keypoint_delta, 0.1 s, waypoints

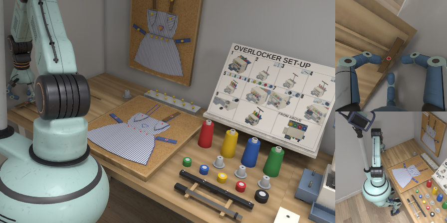R -567 650 1168, -6 100 3, -84 -7 54, 47, tips 0 -32 133, 27 16 133, -27 15 133. Base. Camera 668, 5 49 87, 100 -9 0

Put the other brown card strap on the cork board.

R500516499504500499496500505t500500501i500500500m500500500 B500500500
